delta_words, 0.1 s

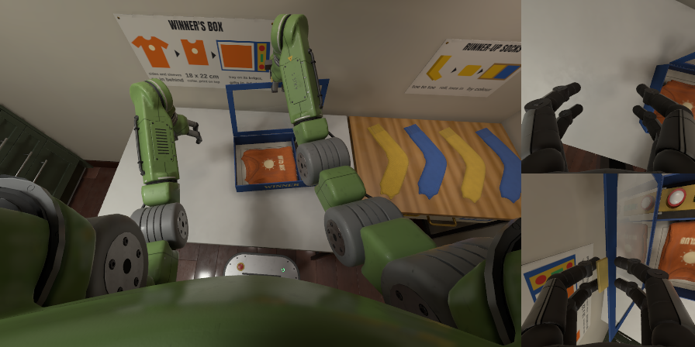R 62 532 623, -3 90 44, 8 44 -89, 18, tips 19 -17 147, 18 17 146, -18 17 146, -18 -17 146. L -274 625 438, -5 98 20, 96 -1 28, 80, tips 19 48 147, 18 -48 147, -18 -48 146, -18 48 147. Base. Camera 835, 0 90 44, 100 0 0

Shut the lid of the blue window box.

R up 1 near 2 open 1t500500500i500500500m500500500r500500500 L right 0 open 1t500500500i500500500r500500500 B500500500
